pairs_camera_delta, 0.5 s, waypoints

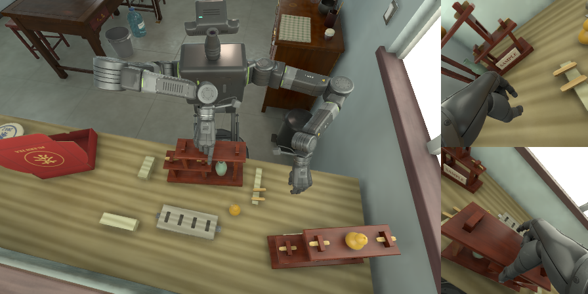R -38 8 823, 0 51 86, -7 86 -51, 71, tips 15 -12 123, 15 104 124, 7 44 74, -10 41 66, -22 39 60. L 304 173 911, 1 51 86, -4 -86 51, 11, tips 15 -28 125, 15 -65 126, 7 -43 74, -10 -40 67, -21 -39 59. Base. Camera 947, -1 -51 -86

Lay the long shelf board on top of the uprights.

R: position x=+0 y=-14 z=-23 thumb thumb_x=+0 thumb_y=+0 thumb_z=+0 index index_x=+0 index_y=+0 index_z=+0 middle middle_x=+0 middle_y=+0 middle_z=+0 ring ring_x=+0 ring_y=-1 ring_z=+0 little little_x=+0 little_y=+0 little_z=+0 | L: grip=-1 thumb thumb_x=+0 thumb_y=+0 thumb_z=+0 index index_x=+0 index_y=+0 index_z=+0 middle middle_x=+0 middle_y=+0 middle_z=+0 ring ring_x=+0 ring_y=+1 ring_z=-1 little little_x=+0 little_y=+0 little_z=+0 | base forward=+0 left=+0 turn_left=+0.0
